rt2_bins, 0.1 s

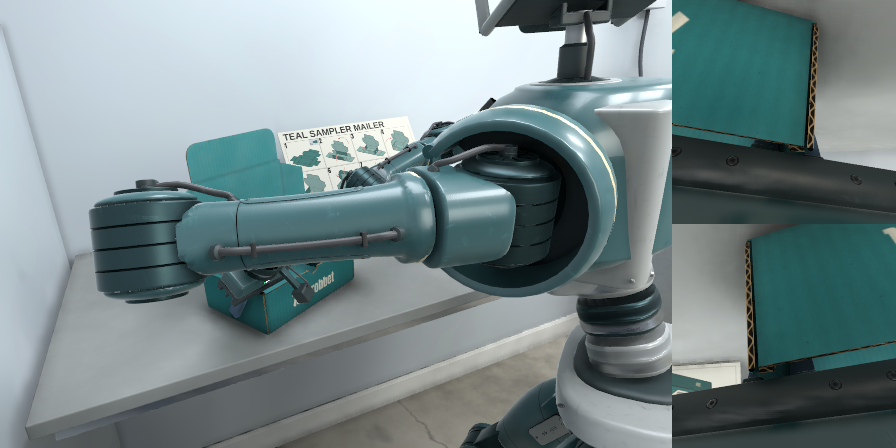R 484 -65 36, 57 -6 -82, 9 100 0, 10. L 501 169 33, 58 -7 -81, 9 100 -1, 10. Base. Camera -54 646 421, 54 -77 -33, -83 -56 -7

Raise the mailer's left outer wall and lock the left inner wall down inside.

0 123 118 128 128 128 128 238 123 119 128 128 128 128 239 128 128 128
